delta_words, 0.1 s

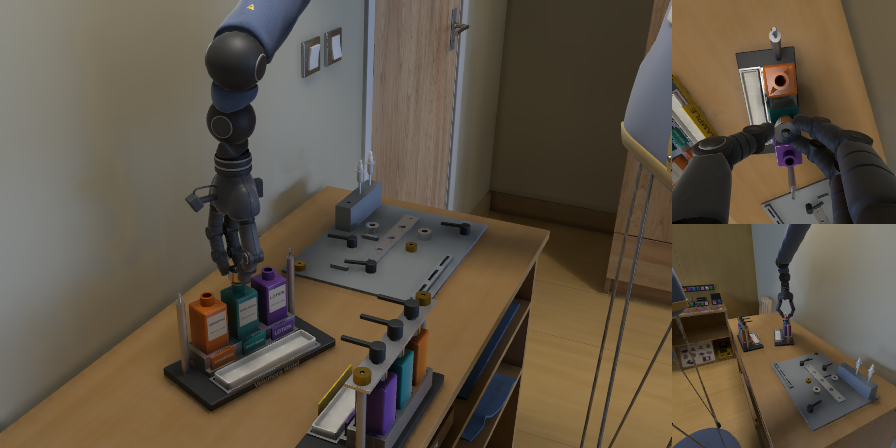R -163 660 1209, -1 100 2, -55 -2 83, 21, tips 0 -22 177, 15 21 178, -15 22 178. Base. Camera 841, 0 43 90, 100 -1 0

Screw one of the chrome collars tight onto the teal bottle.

R down 5 close 15t500511496i500493498m500490497 B500500500
